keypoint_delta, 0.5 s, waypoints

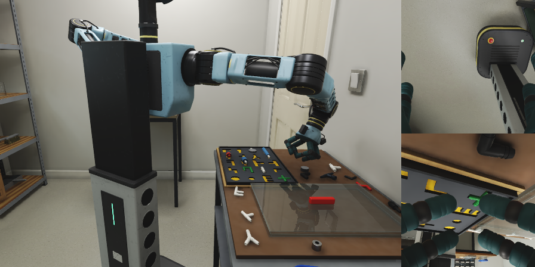R 353 354 859, -47 86 -21, 42 0 -91, 17, tips 19 -16 110, 19 16 109, -19 16 109, -19 -17 109. L -273 176 1340, 0 100 0, 86 0 -51, 112, tips 19 66 131, 19 -66 131, -19 -66 131, -19 66 131. Base. Camera 430, 0 29 96, 100 -1 0

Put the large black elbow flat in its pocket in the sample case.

R544513489498500529487500515t500500500i500499501m500500500r500500500 L500500500 B500500500
